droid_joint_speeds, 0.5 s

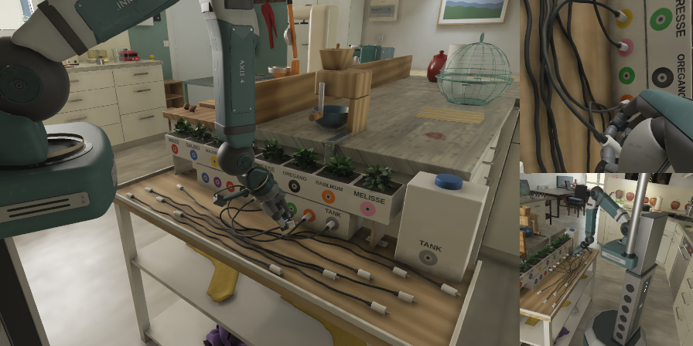R joints -4 52 129 -39 -58, 503 11 70, 28 -49 -82, 66 72 -20, 0, tips 14 37 104, 19 59 108, 6 45 63. Torso joints 664. Base. Camera 143 -571 504, 40 83 -39, 90 -44 -1

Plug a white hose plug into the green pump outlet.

[-0.29, -0.03, -0.36, 0.74, -0.77, 1.00, 0.000, 0.000, 0.000, 0.000, 0.000, 0.000, 0.000, 0.000, 0.000, 0.000, 0.000, 0.000, 0.000]
